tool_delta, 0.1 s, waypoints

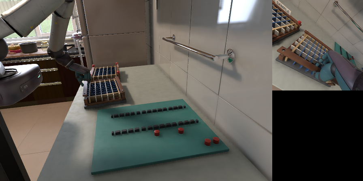R -320 344 934, 1 100 1, 98 -2 17, 7, tips 15 30 125, 16 60 125, 7 43 71, -10 40 63, -20 35 60. Base. Camera 437, -3 40 92, 100 6 0

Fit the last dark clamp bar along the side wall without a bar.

R500500514498500500493t501510498i502490497m500501501r500501501l500501500 B500500500
